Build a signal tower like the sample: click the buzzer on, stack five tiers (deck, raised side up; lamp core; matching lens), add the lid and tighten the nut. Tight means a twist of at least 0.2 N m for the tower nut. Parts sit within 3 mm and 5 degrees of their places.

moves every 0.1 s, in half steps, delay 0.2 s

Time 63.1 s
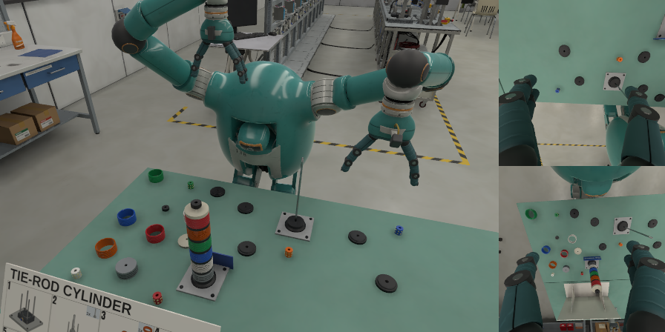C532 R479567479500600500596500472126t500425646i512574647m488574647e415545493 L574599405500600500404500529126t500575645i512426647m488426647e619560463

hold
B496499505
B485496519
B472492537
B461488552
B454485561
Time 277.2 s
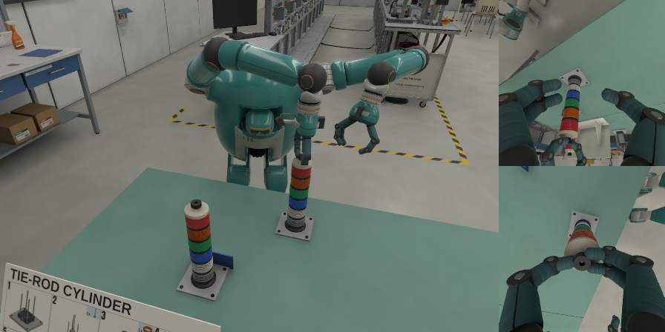C532 R539619449499600500511500599013t500483629i512512630m488514631e478557492 L580623473474594478564500423055t500536634i512464635m488465635e644573542

R502496500498618498500
R502494500498618498500e516480520
R502494500498618498500
R502494498498618498500
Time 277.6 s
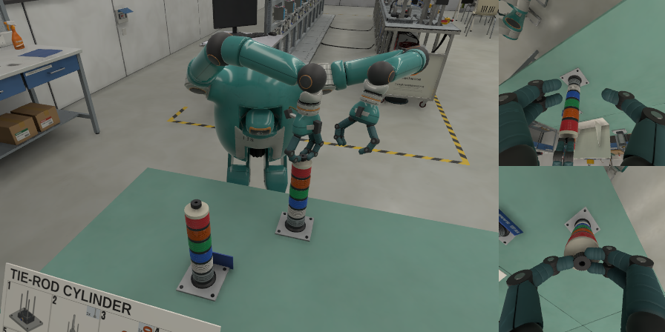C532 R539619450500600501589500545013t500483629i512512630m488514631e481553496 L580623473474594478564500423055t500536634i512464635m488465635e644573542

R502494498500614498500
R502494498500590500500
R500494498500566500500
R500494498498554498500
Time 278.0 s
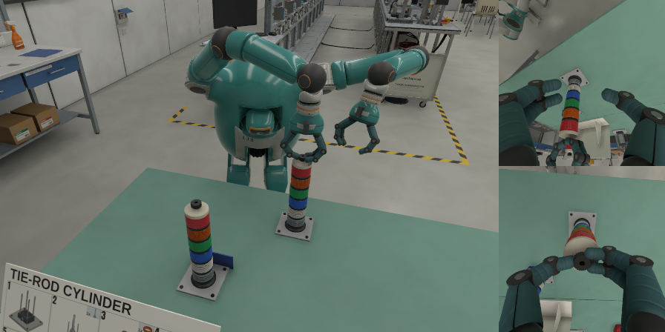C532 R540619450500600501596500473013t500482629i512512630m488513631e484551499 L580623473474594478564500423055t500536634i512464635m488465635e644573542

R500494500498550500500e529486529
R500494500500540500500e545486541
R500492500500520500500
Rt500517488i500488493m500484491
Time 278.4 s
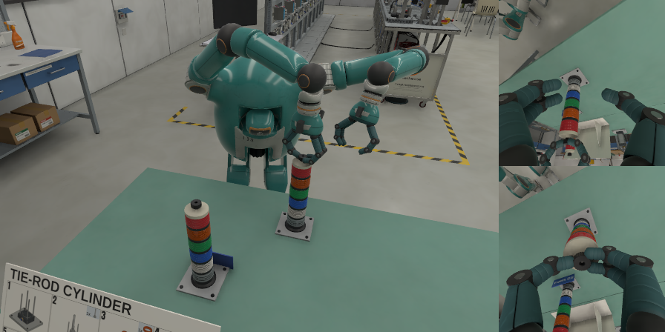C532 R540619450500600501576501436013t500483629i512511630m488514631e490549504 L580623473474594478564500423055t500536634i512464635m488465635e644573542

Rt500516490i500489494m500485492
Rt500518488i500488493m500483491
R500494500498498500500t500511494i500493496m500490495
R500494500498492500500t500501499i500499499m500499499
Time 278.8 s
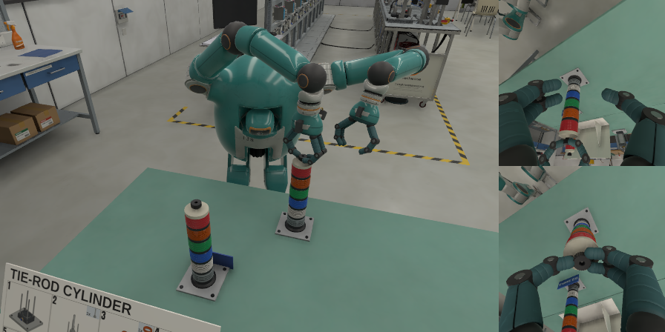C532 R540619450500600501575500434013t500482629i512512631m488514631e491548505 L580623473474594478564500423055t500536634i512464635m488465635e644573542

R500494500500488500500t500499500i500501500m500501500
R500496500502488500500t500498499i500502499m500502499e492504490
R500498500500490500500t500497499i500503499m500503499
R498502500500488500500m500503499e490502490
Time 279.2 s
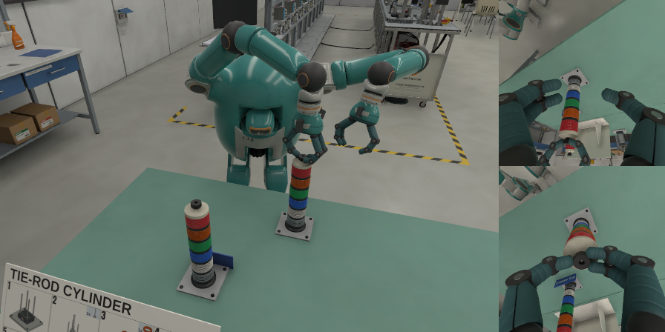C532 R540619450500600500579500438018t500480630i512514632m488515632e491548505 L580623473474594478564500423055t500536634i512464635m488465635e644573542

R498504500502476502500t500498499i500503499e484510482
R498504500502452502500t500500499i500503500m500502500e473514473
R500502500500424502500t500501500e465518467
R500502500500402502500t500502500
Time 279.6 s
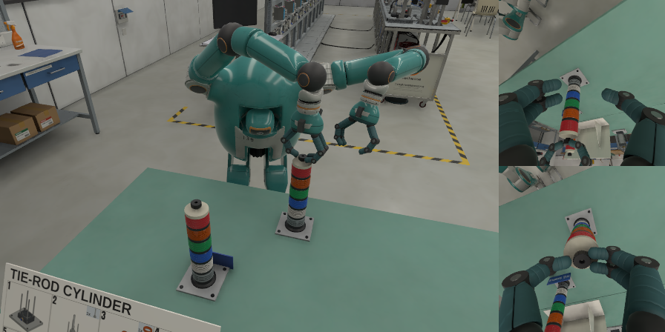C532 R540618450500600501587500451023t500477629i512517630m488518631e488549503 L580623473474594478564500423055t500536634i512464635m488465635e644573542

R500500498500388502500i500501500
R500500500502384502500
R500500500502384502500
R500500500500382502500
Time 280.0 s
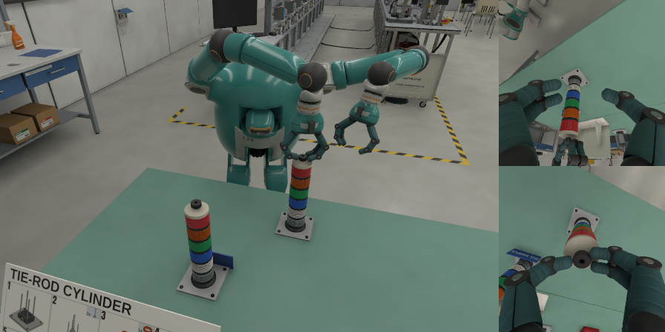C532 R540618449500600500597500525023t500479629i512519631m488519631e482553497 L580623473474594478564500423055t500536634i512464635m488465635e644573542

R500502500500382500500
R500502500502384502500
R500500500502384502500
R502500500500382502500
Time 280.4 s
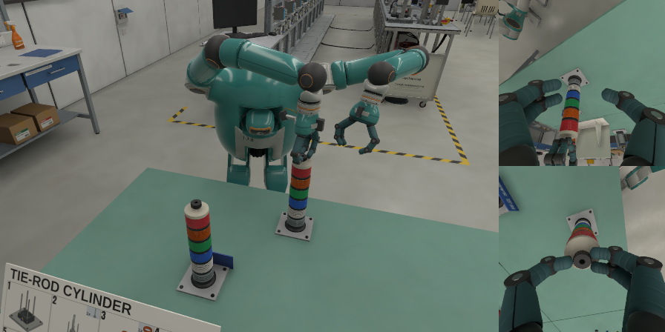C532 R540618449500600500543500590023t500479629i512519630m488519631e479556493 L580623473474594478564500423055t500536634i512464635m488465635e644573542

R500500500500404502500
R500500500500452500500
R500500500500486500500
hold
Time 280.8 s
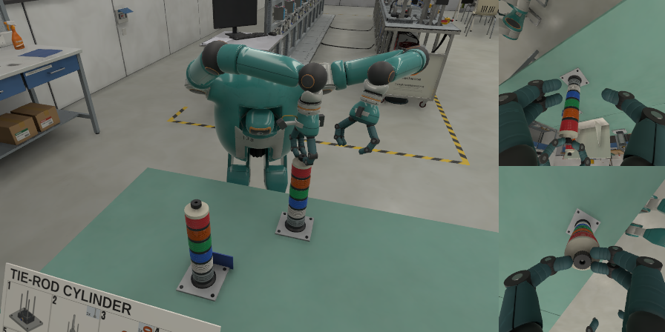C532 R540618449500600500469500595023t500479629i512519630m488519631e477559490 L580623473474594478564500423055t500536634i512464635m488465635e644573542

hold
R500500500500506500500t500505500i500495500m500494499
R500500500500512500500
R500500500500516500500t500500501i500495500e504492506
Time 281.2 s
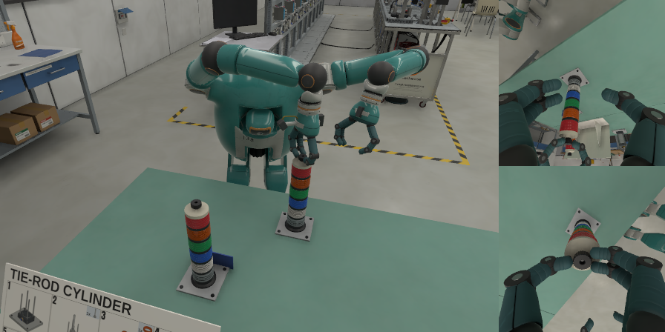C532 R540618449499600500469500595023t500479629i512519630m488519631e477559490 L580623473474594478564500423055t500536634i512464635m488465635e644573542

R500500502500522500500t500502499i500498499m500498499
R500500500500542498500t500511493i500492495m500492495
R500500500500564498500t500519488i500487492m500486492
R500498500500584500500t500520487i500485491m500484491
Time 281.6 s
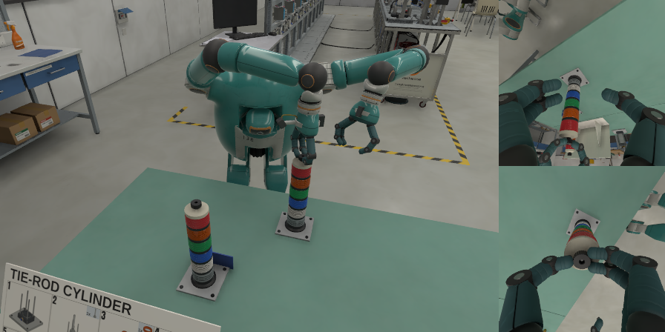C532 R540619449500600500489500599016t500482629i512515630m488515630e478558491 L580623473474594478564500423055t500536634i512464635m488465635e644572543

R500496502500594500500t500519488i500484491m500483491
R500496502498600498500t500519488i500483491
R500496502498600498500
R500496502500600498500t500519487i500484491e512484516
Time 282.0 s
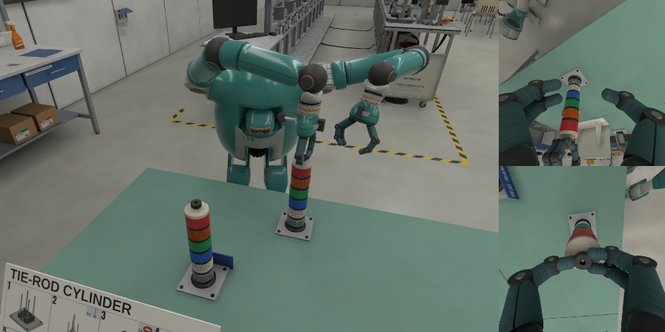C532 R540619449499600501546500589014t500483629i512514630m488514630e479557492 L580623473474594478564500423055t500536634i512464635m488465635e644572542

R500496502500600498500
R502496502498600498500
R502496502498600500500
R502494498498600498500
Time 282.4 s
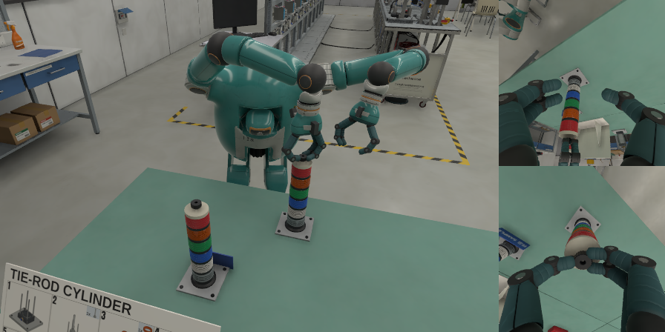C532 R539619450500600501594500534013t500483629i512513630m488514630e481554495 L580623473474594478564500423055t500536634i512464635m488465635e644573542

R502494494500596498500i500489492m500481490
R500494492500568498500
R500494490498538500500t500519487i500496497m500479488
R498494488498520500500i500499499m500478488
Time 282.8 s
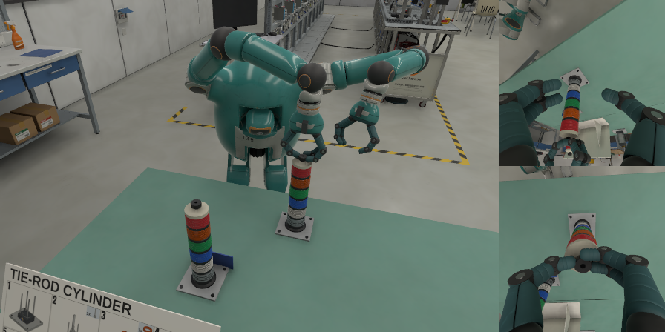C532 R540619451500600501593500462010t500484629i512504626m488517631e483551499 L580623473474594478564500423055t500536634i512464635m488465635e644573543

R498496488500516500500t500519486i500503503m500478487
R498496490500518500500
R498496490500518500500t500519485i500505505
R498498490500516500500t500522483i500502505m500474485e516496512
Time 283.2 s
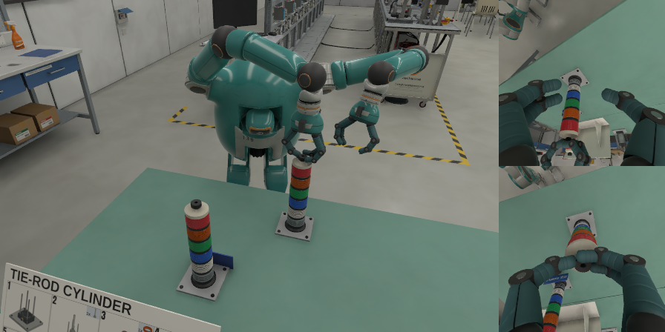C532 R540619451500600501587500451008t500485630i512501623m488517631e484551499 L580623473474594478564500423055t500536634i512464635m488465635e644573542

R498496490498516500500e524490521
R498496490498518502500t500522483i500504506e526494521
R498498490500518500500e526496519
R498498490500516500500i500505506m500473483e528498521
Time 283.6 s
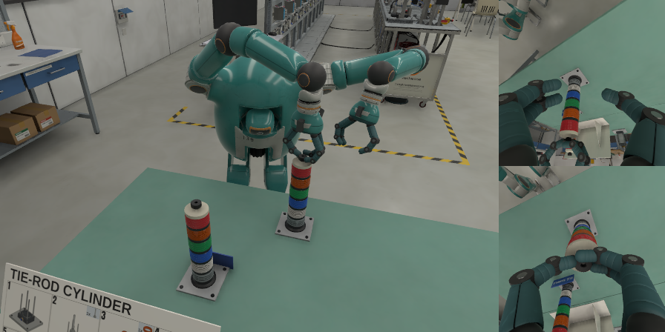C532 R540619451501600501581500441007t500485630i512500624m488518632e487549502 L580623473474594478564500423055t500536634i512464635m488465635e644573542

R500502498500496500500t500522482i500506507e494502494
hold
hold
Rt500522481i500507508m500472482
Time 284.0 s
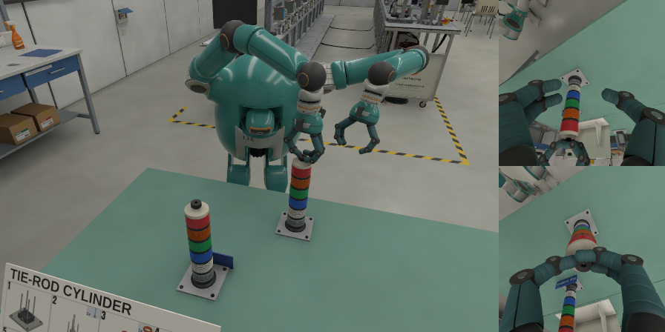C532 R540619451501600501579500438007t500485630i512500625m488518632e489548505 L580623473474594478564500423055t500536634i512464635m488465635e644572542

hold
Rt500517487i500505505m500479488
R498502496500494502500t500505497i500501502m500493498
R498502494500488504500t500499500i500501500m500500501e496508494
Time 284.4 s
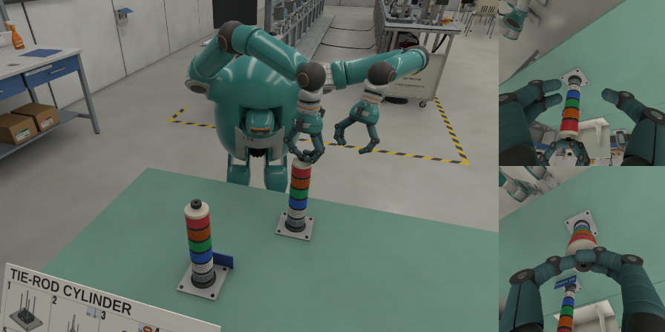C532 R540619451501600501579500438006t500485630i512500625m488518632e488548504 L580623473474594478564500423055t500536634i512464635m488465635e644573542

R498502492498488504500t500498500i500503500m500502500
R496504492498490502500t500497499i500504500m500503499e492508486
R496504492500488502500t500497499i500507501m500504499e490510486
R496502490500480502500t500495499i500518505m500505499e488512484
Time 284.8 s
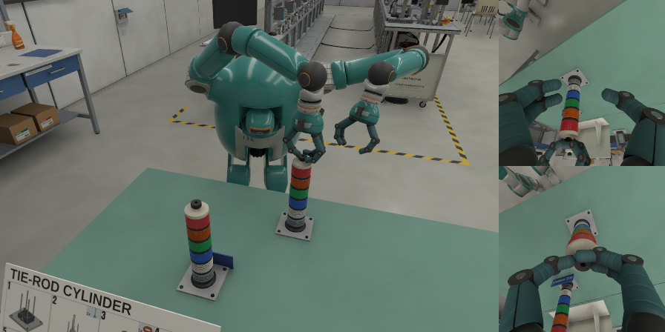C532 R540619451500600500583500444011t500482631i512500624m488520633e487549502 L580623473474594478564500423055t500536634i512464635m488465635e644573542

R496502488498458502500t500497499i500523507m500501499e486510484
R494502488498432502500t500500499i500524508m500497499
R496504492502406502500i500517505m500496499
R498502498502390502500i500502501e473520473
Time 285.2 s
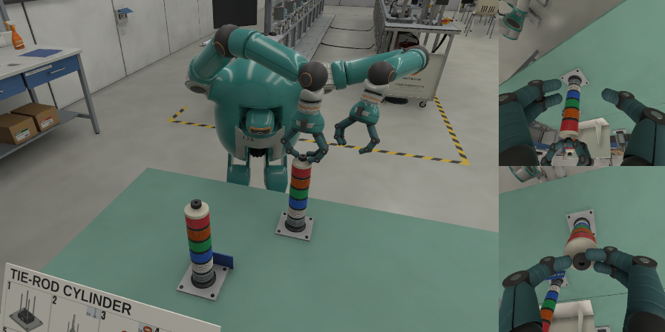C532 R540618450499600499593500464025t500478630i512517628m488523632e485550500 L580623473474594478564500423055t500536634i512464635m488465635e644573543

R500500500500382502500i500495499
R500500500500382502500i500493499
R500502500502382502500m500499500
R498502500502382502500
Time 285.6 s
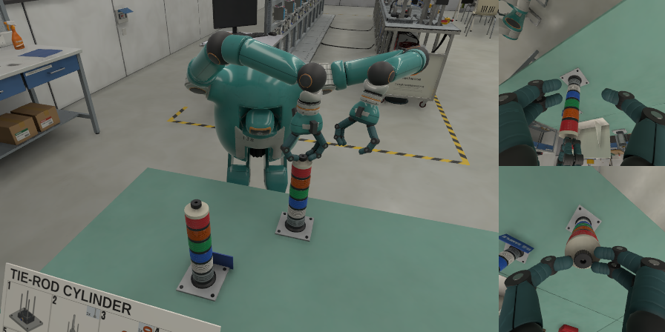C532 R540618449500600499584501553024t500480629i512522631m488520631e480554495 L580623473474594478564500423055t500536634i512464635m488465635e644573542

R500500498500384502500
R500500500500384502500
R500500500502384502500
R500500500502394500500
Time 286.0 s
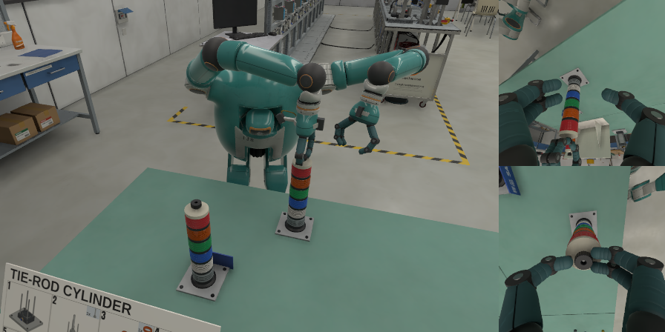C532 R539619449500600499513501599023t500480629i512520630m488519631e477558491 L580623473474594478564500423055t500536634i512464635m488465635e644573542

R500500500500436500500
hold
hold
R500500500500500500500
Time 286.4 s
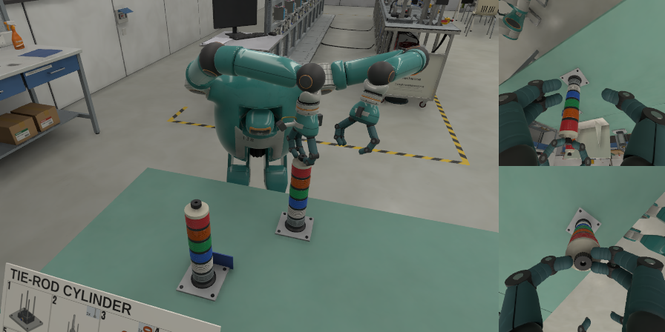C532 R539618449501600500463501593023t500480629i512520630m488519631e475560490 L580623473474594478564500423055t500536634i512464635m488465635e644573542

hold
R500502500500502500500t500504500i500495500m500495499
R502500500500508500500m500495499
R502500500500512500500i500495500m500499500
R500500502500516500500t500498500i500495500m500501500
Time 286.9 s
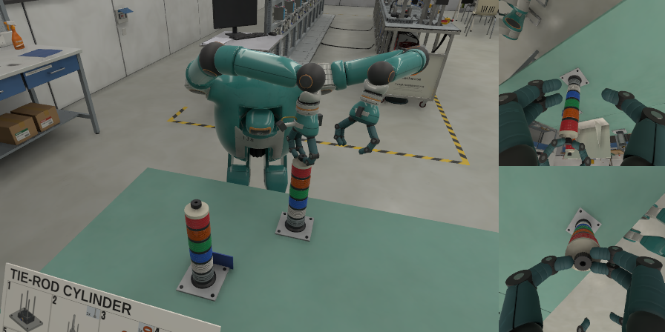C532 R539619449501600499464501593020t500481629i512517630m488518631e475560490 L580623473474594478564500423055t500536634i512464635m488465635e644573542

R500500502500522500500t500503498i500497499m500496498
R500500502502544500500t500511493i500492495m500489494e508490508
R502500500500566500500t500513493m500489495
R504498502500584500500t500513493i500492495m500489495
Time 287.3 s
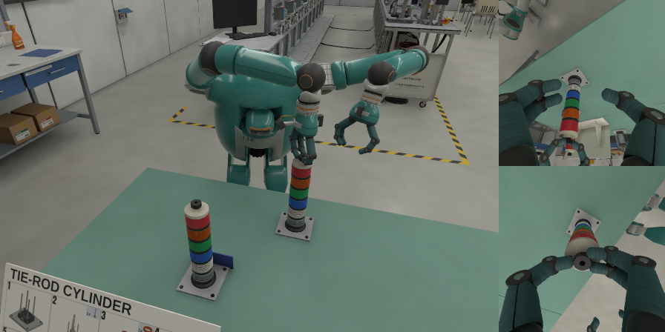C532 R539619449501600500479500598017t500481629i512514630m488517630e476559490 L580623473474594478564500423055t500536634i512464635m488465635e644573542

R502498502500596498500t500514492i500490494m500488494
R504496502500600498500t500515491i500490494m500486493
R506496502498600498500t500516490i500490494m500484492
R508494500498600498500t500517489i500491494m500482491
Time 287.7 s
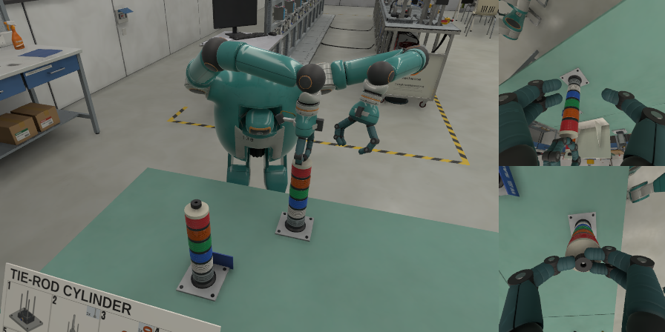C532 R539619449500600500542500591013t500484628i512511629m488517630e477557492 L580623473474594478564500423055t500536634i512464635m488465635e644572542

R508494496498596498500t500518489i500491495m500478490
R510494494498572498500t500519488i500495497m500477488e516490514
R510494494498548498500m500476487e516492512
R510494492500536500500
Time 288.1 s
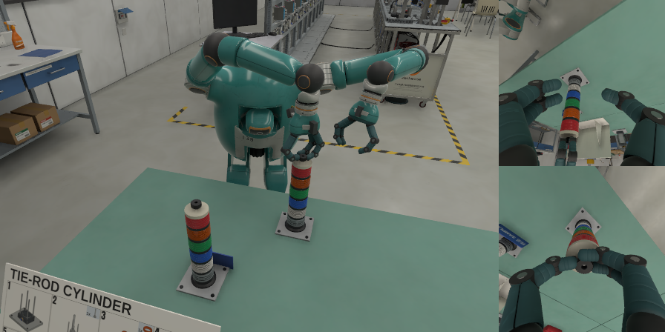C532 R538619451500600500591500542008t500486628i512503626m488519631e478554494 L579623473474594478564500423055t500536634i512464635m488465635e644572542

R508494492500534500500i500499499m500475486
R502502498500494500500
Rt500519487i500501500m500474486
hold
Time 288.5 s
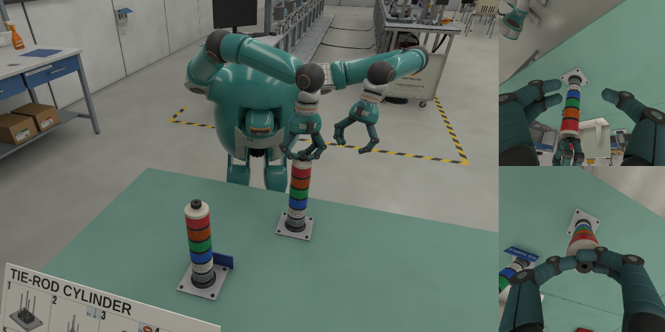C532 R539619451500600500597500525007t500486628i512501626m488519631e479552496 L580623473474594478564500423055t500536634i512464635m488465635e644573542

hold
hold
R504502496500512500500
R504502496500524500500i500500501m500473485
R504500496500530500500
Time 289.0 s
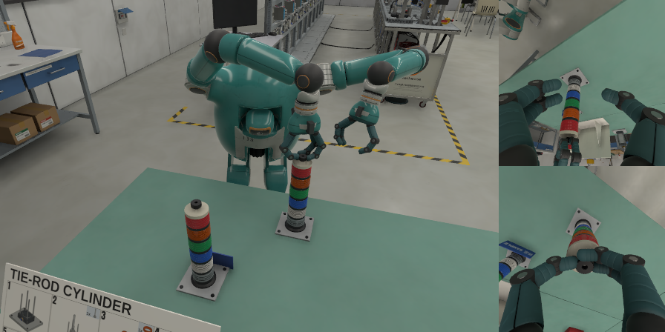C532 R538619451500600500596500528007t500487628i512502627m488519631e479552495 L580623473474594478564500423055t500536634i512464635m488465635e644573542

R504500496500528500500
R502502496500518502500i500502501m500473483
hold
hold
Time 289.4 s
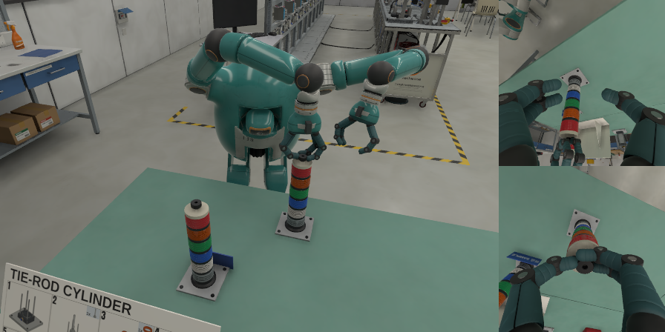C532 R539619451501600500600499510006t500487628i512501627m488520631e479552496 L580623473474594478564500423055t500536634i512464635m488465635e644573542

R502500494500512500500i500503502
R502500494500522500500
R502500494500526500500
R502500494500528500500
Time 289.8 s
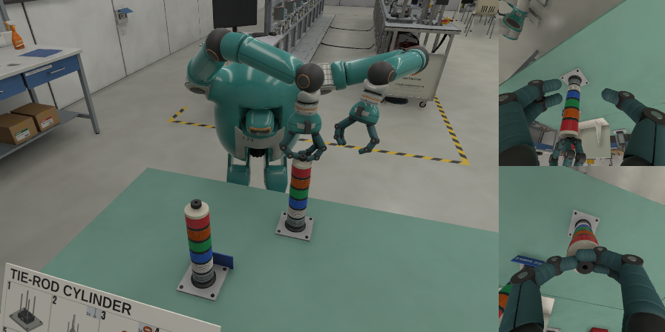C532 R539619451500600500600500501006t500487628i512501627m488520631e480552497 L580623473474594478564500423055t500536634i512464635m488465635e644573542

R502500494498528500500t500517488i500504503m500472482
R500500494498526500500
R500500492500518500500
hold
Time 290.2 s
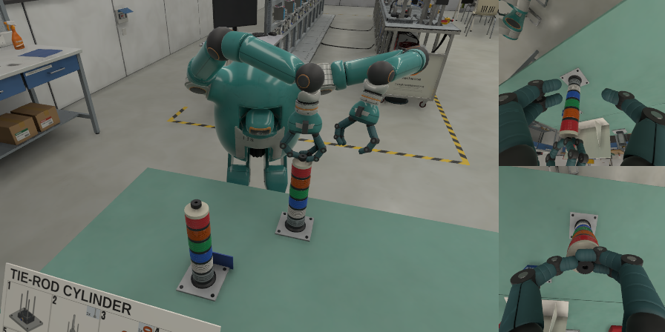C532 R539619451500600500599500484006t500487628i512500627m488520631e481551497 L580623473474594478564500423055t500536634i512464635m488465635e644573542

hold
hold
R498500492500492502500t500513491m500478488
R498498492500484502500t500505498i500501501m500491497
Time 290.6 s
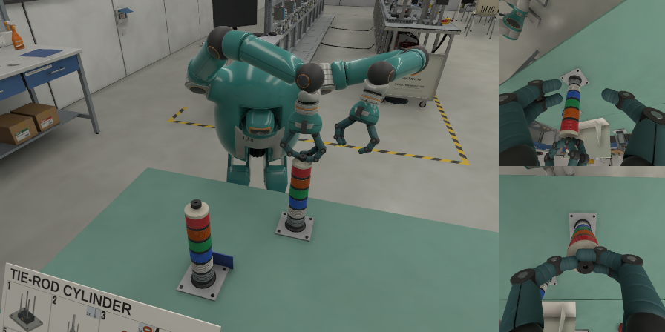C532 R539619451501600500597499478006t500487628i512501627m488520631e481551498 L580623473474594478564500423055t500536634i512464635m488465635e644573542

Rt500499500i500501500m500500501
R500498492500498500500t500498500i500502500m500501500
Rt500497499i500504500m500502499
R500494494t500496499i500506500m500503499
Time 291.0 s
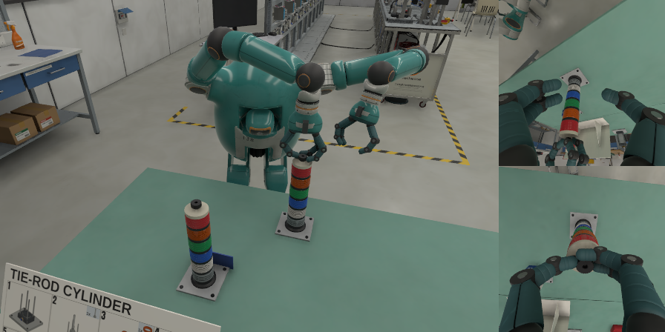C532 R539619451500600500599500485009t500485629i512501628m488522633e481551497 L580623473474594478564500423055t500536634i512464635m488465635e644573542

R500482494t500488501i500524502m500511499
R498466494t500484502i500533502m500516505
R490452502t500488502i500532501m500510502
R480442516i500515500m500501498
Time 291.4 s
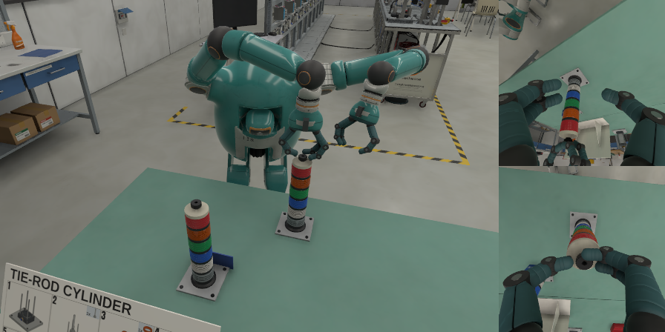C532 R539615451500600500599500485034t500474629i512520629m488531633e481550498 L580623473474594478564500423055t500536634i512464635m488465635e644573542

R461454533i500502501m500495496
R447472545i500496501
R441486549t500500499i500496501
R441492549e422464518
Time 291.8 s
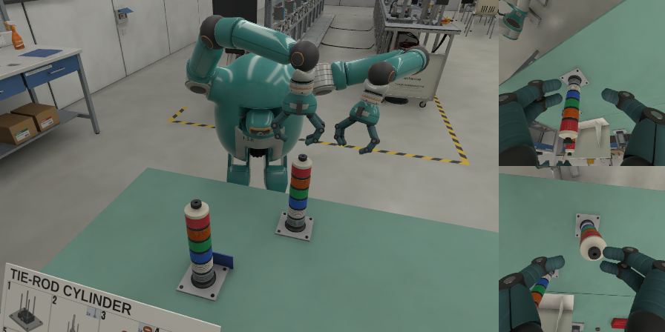C532 R531606457500600500599500485047t500468630i512533630m488531631e472541502 L580623473474594478564500423055t500536634i512464635m488465635e644573542

R451496541e434476513
R463496531e454482515
R480498516502500500500e478488510
hold
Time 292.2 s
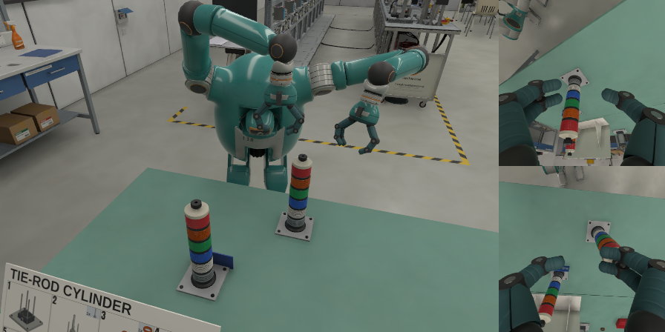C532 R520605466500600499599500485046t500468629i512531630m488531631e458534506 L580623473474594478564500423055t500536634i512464635m488465635e644573542

R500500500
hold
hold
hold
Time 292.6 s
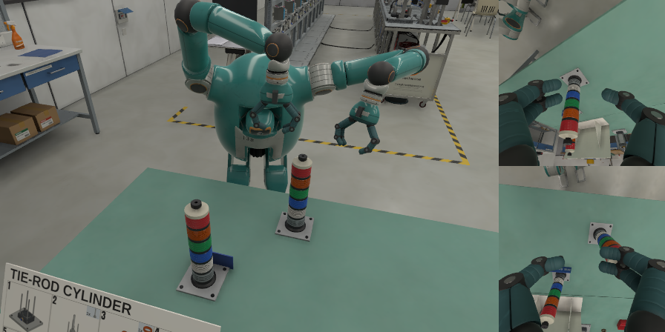C532 R520605466500600500599500485046t500468629i512531630m488531631e457534507 L580623473474594478564500423055t500536634i512464635m488465635e644573542

hold
hold
hold
hold
